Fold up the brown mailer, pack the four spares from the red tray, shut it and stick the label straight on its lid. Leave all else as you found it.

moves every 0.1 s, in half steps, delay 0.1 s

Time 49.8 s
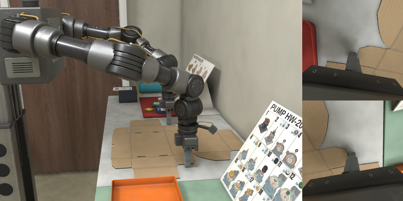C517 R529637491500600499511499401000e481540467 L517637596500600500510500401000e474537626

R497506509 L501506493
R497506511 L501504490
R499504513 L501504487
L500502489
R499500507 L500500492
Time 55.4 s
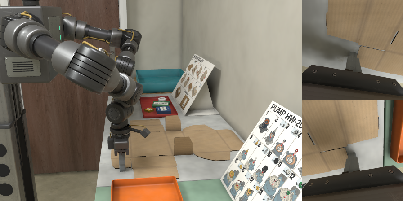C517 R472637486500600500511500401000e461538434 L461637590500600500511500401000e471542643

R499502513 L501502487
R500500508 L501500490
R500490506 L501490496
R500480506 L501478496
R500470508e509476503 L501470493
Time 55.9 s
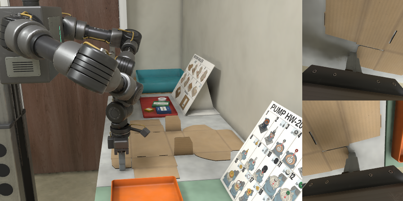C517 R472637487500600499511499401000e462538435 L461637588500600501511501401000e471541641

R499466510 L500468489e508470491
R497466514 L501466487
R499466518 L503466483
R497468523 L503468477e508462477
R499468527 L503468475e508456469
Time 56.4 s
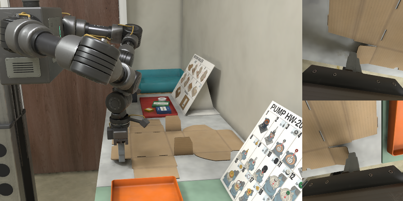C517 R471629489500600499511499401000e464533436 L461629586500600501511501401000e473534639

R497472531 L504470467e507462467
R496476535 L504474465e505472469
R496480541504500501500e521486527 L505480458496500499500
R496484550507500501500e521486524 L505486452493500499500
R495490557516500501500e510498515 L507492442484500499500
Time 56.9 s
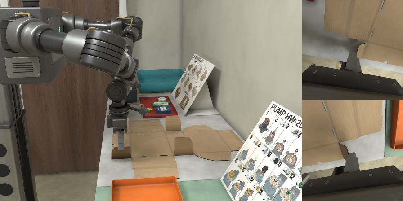C517 R470622496500600500511500401000e469528441 L462622580500600500511500401000e475525631

R493500561521500501500e501510501 L509500436479500499500
R493512561525500503500 L509514436475500497500e496542510
R493524561525500503500 L507526436473500496500e493560513
R495538554521500504500 L505540443477500497500
R496542547517500503500 L507544450483500497500
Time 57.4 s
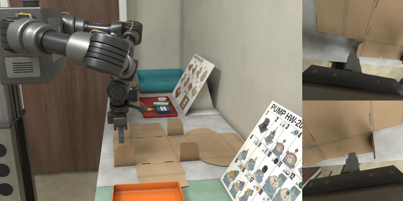C517 R469623512498598518510518402000e470532443 L463623563502598482511482402000e474532631

R496544535 L505544463
R497544525504500499500 L503542475496500499500
R497536517 L501534484
R497526509 L500528494
R500514503 L500516497
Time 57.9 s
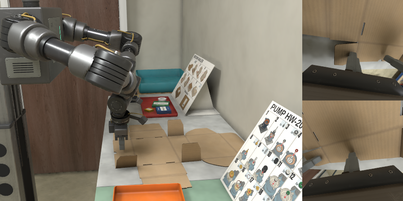C517 R468634521497597526510526404000e470543447 L465634554502597474510474404000e472544628

R500508500 L500508497
hold
hold
hold
hold
hold
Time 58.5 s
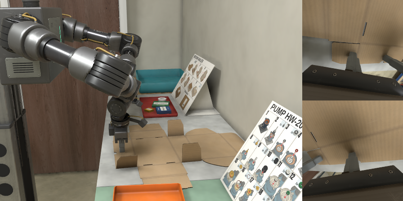C517 R468636521497597526510526404000e470544447 L465636554503597474510474404000e472546628

hold
L499500499
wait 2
L500500500
R501496496
R510472465494496500500 L500502500
R519446432490494499500 L500504500
R525434418487494499500 L500504500
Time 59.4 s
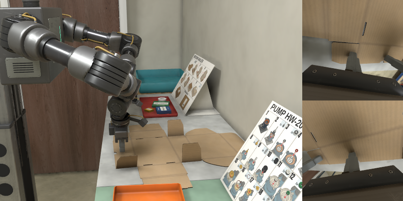C517 R469634519497597524511524404000e470542445 L464636553503597474510474404000e472546628

R525434412487494499500e477430455
R523444408486494497500
R525456401483494497500
R522474395482496499500
R520492394482500499500
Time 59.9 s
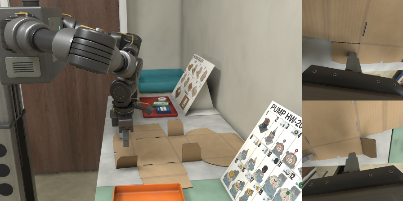C517 R475618495499599512517512402000e462526432 L464636553503597474510474404000e472546628

R518520405484500499500
R512540431487500499500
R503536486
R493516541499500499500e533504532
R489496576510500501500e531502531
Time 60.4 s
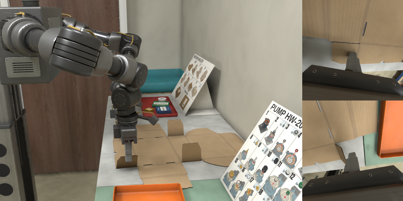C517 R478623476499600501517501401000e456527426 L464636553503597475510474404000e472546628

R486488585521500504500e514504514
R486496576527500504500
R486512565527500504500
R488528555524500504500
R492540548517500503500
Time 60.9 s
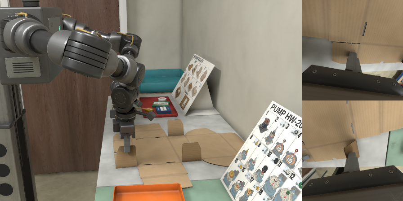C517 R476622493497599515517515403000e460530430 L465636554503597474510474404000e472546628

R495544537510500501500
R495542525
R497536514
R497526509
R500516503
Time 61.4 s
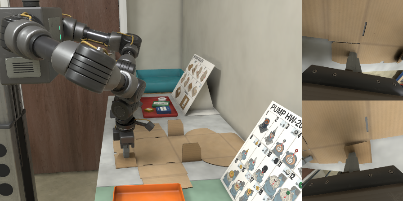C517 R474634504495597525516526405000e461538434 L465636554503597474510474404000e472546628

R499510504 L500504503
R494510517 L497504517500502500500
R489510534501504501500 L495504534500504500500
R483510545 L495504545501504501500
R482510550500504500500e524514535 L495504548500504503500
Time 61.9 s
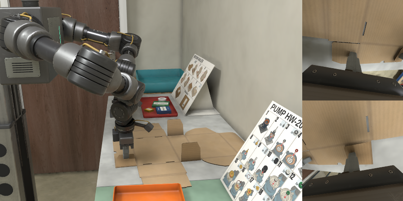C517 R473635507496597526515526405000e463540436 L464636556503597474509474404000e472546631

R483510548499504501500 L496504547499506501500
R485510547501504501500 L495504545
R483510545501504501500 L495504542500504500500
R483510545501504501500 L493504541503504500500
R489510531 L497504525
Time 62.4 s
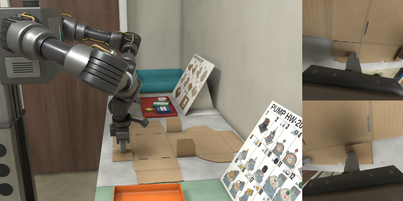C517 R469635518498597525511525404000e469542444 L462636568501596474505474404000e470545643

L500504511
hold
L503504500500500500500
hold
R499510504501500501500
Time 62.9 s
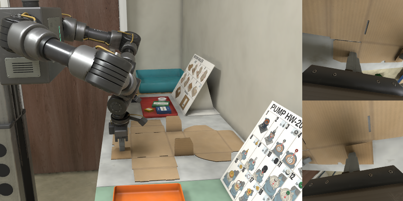C517 R468635521498597525510525404000e471543447 L462636571501597475504475403000e470545645

L503500503501500501500
L504482518511494500500
L506466537523490503500
L502472564528492503500e515442479
L498492582531496503500e508462489
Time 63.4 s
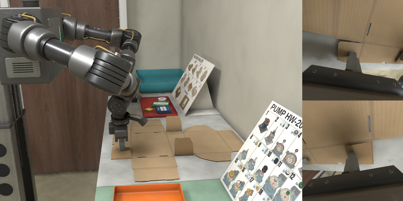C517 R468635521498597525510526404000e470543447 L462633575501598482508482402000e471540643

L495518568524500501500e503490494
L499534541514500503500e499514493
L500530517507500501500e499516493
R499510501 L500516503e499512493
L501508499e499508493
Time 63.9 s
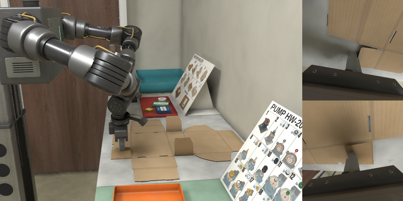C517 R468635521498597525510526404000e470543447 L462636589500600499509500400000e472538641

L501506496e499510496
L501504496e500504494
L501502493e501500493
L503502491e501500490
L503502491e500504492
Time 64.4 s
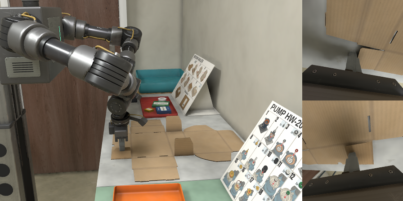C517 R468635521498597526510526404000e470543447 L462637588500600500509500400000e472539640

hold
L501498496
L501490496
L501478496
L501472493
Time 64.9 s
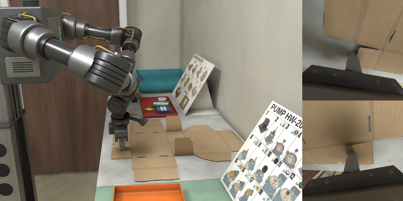C517 R468635521498597526510526404000e470543447 L462637587500600500509500400000e472538639

L503470491
L503468489
L504468487
L503470483
L503470477
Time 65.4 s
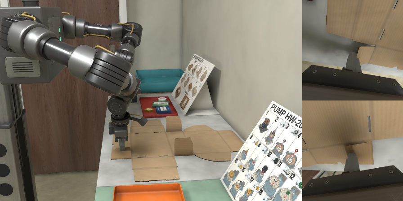C517 R468635521498597526510526404000e470543447 L462628585500600500509500400000e473532638

L504472473
L505474469
L505478460497500500500
L505484455494500500500
L507492448487500499500
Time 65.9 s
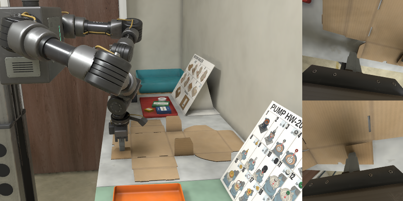C517 R468635521498597526510526404000e470543447 L463621577500600499509499400000e475527631

L507500442480500497500
L508514441475500497500
L507526442473500499500e494540509
L507538448479500499500
L507544453483500497500
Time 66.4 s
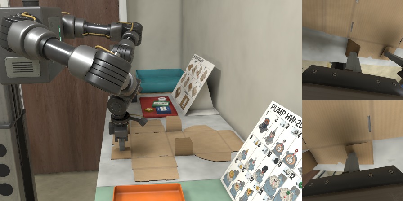C517 R468635521498597526510526404000e470543447 L464622562501598482509482402000e474533630

L505546463
L503544475
L501536484
L501526493
L500516497
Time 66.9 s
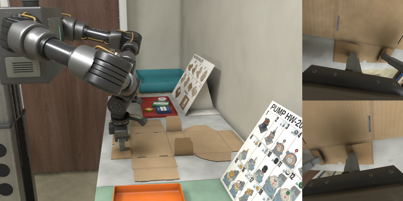C517 R468635521498597526510526404000e470543447 L465633553502597475509475404000e472543627

L500510500
hold
hold
R500470489496508501500 L500468511504490504500
R503428477490518504500 L499428521507482507514
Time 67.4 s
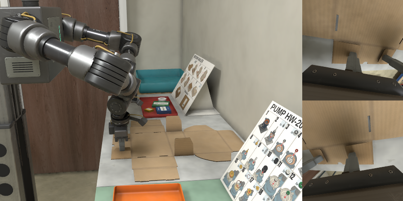C517 R468634521498597525510525404000e470543447 L465634553503597475509475404000e472544627

R507402473490524504500 L499404527509476506506e514420503
R507406476489530506514e511418494 L495408528511468506515
R517434494493542510513 L495434525510456507500
R530466515497554514525 L497464520509444508514
R538494532503560517500 L500486517509438508500e503464486
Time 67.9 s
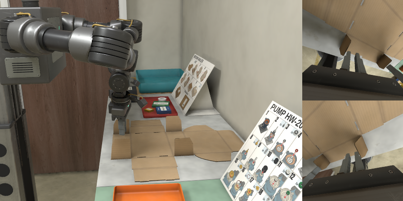C517 R471614517498598519480518404014e473527446 L464614559503599483540483410014e475528627

R540504539504560516525 L500492514507438507528e501466479
R536508538504558516500 L497496514507440507500e501480490
R536508538504560516515 L494498514507440507520e501478484
R536508538504560516500 L497500514507438507500e501480484
R540508542506560514513 L500498514506438506513e501490490
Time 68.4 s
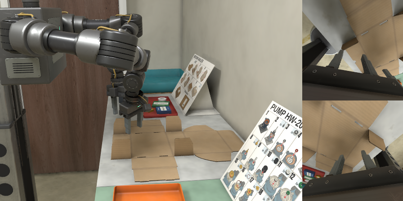C517 R481615527495597525429514431052e476529452 L464613563504600492583492445055e475522624

R537516542504560516500e506512511 L500502514506438506500e499488490
R538522544504558516505e510526530 L499502513506438506513e497482489
R534542551504552513500 L497502511506438506500e500488492
R530562558504544513500 L497506511506442506500
R524576558504534510500 L500528508504464504500
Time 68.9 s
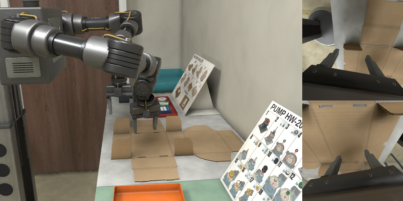C517 R490621538496595531404505472071e479536460 L464613566502600498600498493081e475518621

R520580554504524507500 L499554504
R510560532503514503500 L499568501
R503536511 L500564500
R497518500 L499540499
L500516500
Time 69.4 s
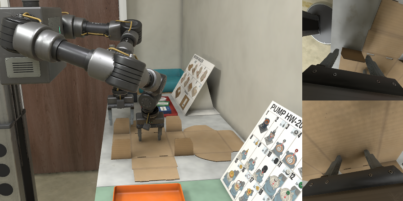C517 R495636548497594534400500491070e479548470 L463627567500600500600500509081e474529620

hold
hold
hold
hold
L506500500
hold
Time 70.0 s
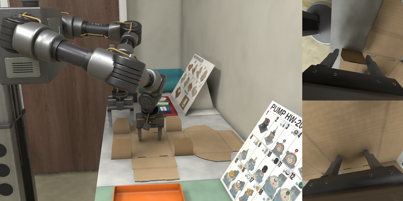C517 R495636548497594534400500491070e479548470 L463628567500600500600500509081e474531620

hold
hold
L510500501
L516498501
L518490501
L520482503
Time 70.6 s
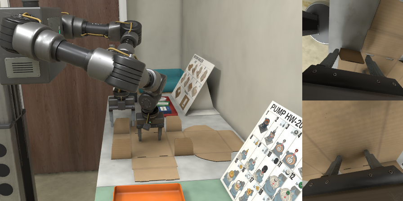C517 R495636548497594534400500491070e480548470 L465627567500600500600500509082e474530620

L525476505
L531476505
L538476504e501470504
L542480505
L545484505
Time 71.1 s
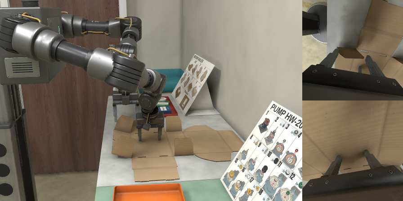C517 R495636548497594534400500491070e479548470 L470621568499600500600501509083e475525622

L548488505
L550494507
L550498507
L550504507
L550510507
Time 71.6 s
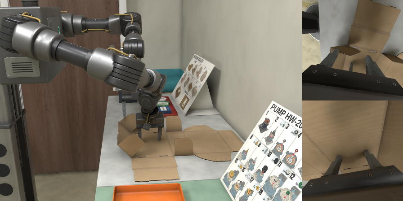C517 R495636548497594534400500491070e479548470 L479617568498600500600502509082e475521623

L544514507
L541518507500500497493
L534522505
L527524504501500496484
L520518503
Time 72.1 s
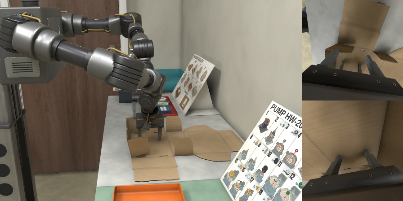C517 R495636548497594534400500491070e479548470 L490618570498600499600502509075e475522622

L514512503
L507510501
L504510501
hold
L504510501
